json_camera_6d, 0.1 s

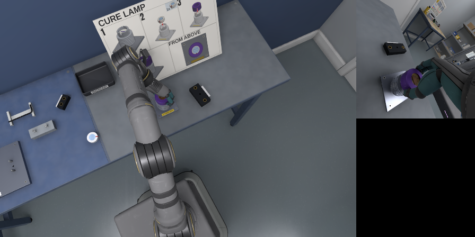R -56 -77 887, 0 29 96, 86 49 -15, 46, tips 12 10 105, 18 69 105, 3 69 105. Base. Camera 904, 0 -29 -96
{"arm": {"position": [-0.056, -0.077, 0.887], "rotation": [0.509, -0.823, 0.252, 0.861, 0.486, -0.150], "gripper": 0.046, "thumb": [0.012, 0.010, 0.105], "index": [0.018, 0.069, 0.105], "middle": [0.003, 0.069, 0.105]}, "base": [0.000, 0.000, 0.000]}

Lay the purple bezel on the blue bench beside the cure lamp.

{"arm": {"position": [-0.057, -0.077, 0.887], "rotation": [-0.025, -0.958, 0.286, 1.000, -0.024, 0.007], "gripper": 0.031, "thumb": [0.014, 0.029, 0.102], "index": [0.018, 0.056, 0.104], "middle": [0.003, 0.060, 0.103]}, "base": [0.000, 0.000, 0.000]}
